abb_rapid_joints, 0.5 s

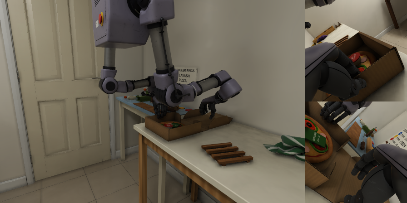R joints 10 -4 96 46 -93 -88, 461 -96 97, 19 22 -96, -5 98 21, 40, tips 15 19 124, 23 74 125, 5 74 125, -13 75 121, -34 75 109. L joints -12 1 110 53 -102 -82, 274 119 54, -11 -24 -97, 6 97 -25, 0, tips 23 -43 123, 21 -54 125, 5 -52 126, -11 -50 122, -29 -50 110. Torso joints 571. Base. Camera -250 -736 370, 48 85 -22, 87 -49 2
T_ROB_R: MoveAbsJ [9.5,-3.9,95.6,45.8,-93.1,-87.8], vmax, fine, tool0;
T_ROB_R: g_MoveTo 40.0;
T_ROB_R: Set_thumb [14.9,19.2,124.2];
T_ROB_R: Set_index [22.9,74.2,125.4];
T_ROB_R: Set_middle [5.0,74.1,125.2];
T_ROB_R: Set_ring [-13.3,74.8,121.4];
T_ROB_R: Set_little [-33.9,74.7,109.4];
T_ROB_L: MoveAbsJ [-11.8,0.8,109.9,52.9,-101.7,-82.3], vmax, fine, tool0;
T_ROB_L: g_MoveTo 0.0;
T_ROB_L: Set_thumb [22.6,-42.6,122.6];
T_ROB_L: Set_index [21.0,-53.8,125.1];
T_ROB_L: Set_middle [5.0,-51.6,125.7];
T_ROB_L: Set_ring [-11.0,-50.0,121.6];
T_ROB_L: Set_little [-28.6,-49.8,109.6];
Set_torso [571.1];
Set_base [0.0,0.0,0.0];

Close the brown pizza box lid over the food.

T_ROB_R: MoveAbsJ [24.9,-4.0,73.4,45.5,-82.2,-97.6], vmax, fine, tool0;
T_ROB_R: Set_thumb [15.0,19.4,124.2];
T_ROB_R: Set_index [23.2,74.1,125.4];
T_ROB_R: Set_ring [-13.5,74.4,121.4];
T_ROB_R: Set_little [-34.0,74.9,109.4];
T_ROB_L: MoveAbsJ [-12.1,1.0,110.2,53.2,-100.9,-81.6], vmax, fine, tool0;
T_ROB_L: Set_thumb [23.7,-77.6,100.7];
T_ROB_L: Set_index [19.5,-35.2,116.0];
T_ROB_L: Set_middle [5.0,-39.2,118.5];
T_ROB_L: Set_ring [-10.0,-41.3,116.9];
T_ROB_L: Set_little [-24.7,-44.9,107.5];
